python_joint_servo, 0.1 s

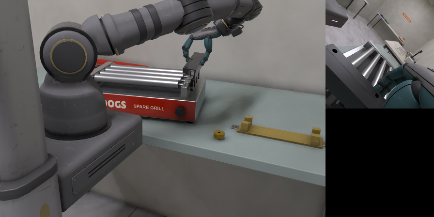R joints 52 71 66 51 -13 100 -106, 506 -102 167, -3 22 -98, -21 95 22, 32, tips 13 15 105, 18 59 106, 4 60 105. Torso joints 542. Base. Camera -448 -441 398, 84 39 -36, 43 -90 1
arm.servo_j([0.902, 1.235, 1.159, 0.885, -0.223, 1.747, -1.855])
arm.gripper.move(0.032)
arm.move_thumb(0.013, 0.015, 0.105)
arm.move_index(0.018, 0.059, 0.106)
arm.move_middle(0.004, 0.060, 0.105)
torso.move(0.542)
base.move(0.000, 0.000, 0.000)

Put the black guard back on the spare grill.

arm.servo_j([0.904, 1.230, 1.153, 0.909, -0.232, 1.727, -1.851])
arm.gripper.move(0.017)
arm.move_thumb(0.014, 0.032, 0.101)
arm.move_index(0.017, 0.049, 0.103)
arm.move_middle(0.004, 0.056, 0.103)
